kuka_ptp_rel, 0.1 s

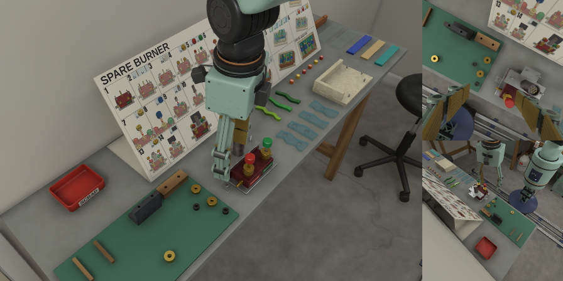R joints 10 33 111 0 36 -30, 723 -125 159, 0 0 -100, 34 -94 0, 106. Torso joints 147. Camera 408 293 753, 46 -51 -73, -74 -67 0

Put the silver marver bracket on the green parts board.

PTP_REL {A1 1.21, A2 1.15, A3 -1.95, A4 0.33, A5 0.91, A6 0.87}
GRIP(138.6)
